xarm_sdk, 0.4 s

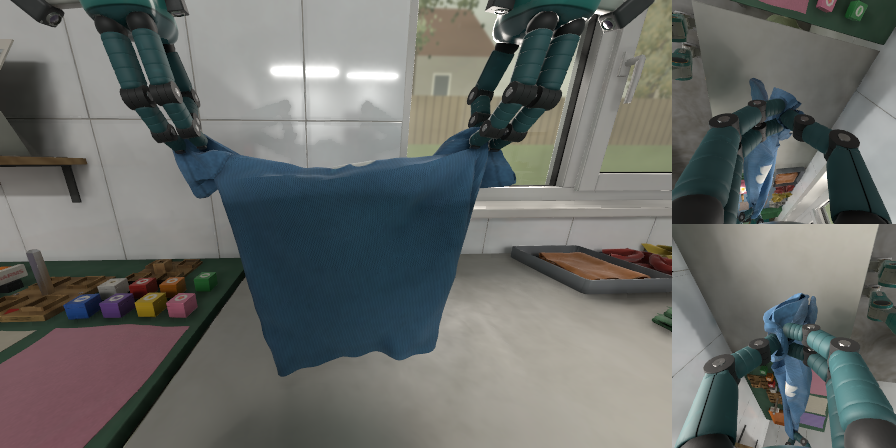R 470 -167 1114, 23 14 -96, -97 3 -23, 1, tips 0 -10 143, 12 7 144, -12 8 144. L 467 163 1113, 23 -14 -96, 96 20 20, 0, tips 0 5 142, 12 -7 145, -12 -7 144. Base. Head 0 15. Camera 201 0 1084, 97 0 -26, 0 -100 0
right.set_servo_cartesian([469.8, -167.5, 1114.1, -166.4, 8.4, -89.7])
right.set_gripper_position(4)
right.move_thumb(0.0, -10.2, 143.0)
right.move_index(11.5, 6.7, 144.0)
right.move_middle(-11.5, 8.2, 144.0)
left.set_servo_cartesian([467.0, 163.5, 1112.8, 168.1, 10.2, 99.9])
left.set_gripper_position(0)
left.move_thumb(0.0, 5.3, 142.1)
left.move_index(11.5, -7.0, 144.8)
left.move_middle(-11.5, -6.9, 144.1)
base.move(0.0, 0.0, 0.0)
head.move(0.0, 15.0)

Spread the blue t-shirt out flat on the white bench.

right.set_servo_cartesian([464.9, -166.5, 1117.5, -166.5, 8.9, -90.0])
right.set_gripper_position(0)
right.move_thumb(0.0, 8.9, 132.7)
right.move_index(11.5, -6.8, 138.1)
right.move_middle(-11.5, -5.7, 137.7)
left.set_servo_cartesian([467.4, 163.5, 1115.6, 167.2, 10.0, 97.8])
left.set_gripper_position(3)
left.move_thumb(0.0, -12.2, 131.9)
left.move_index(11.5, 8.0, 137.5)
left.move_middle(-11.5, 7.9, 137.0)
head.move(0.1, 15.0)
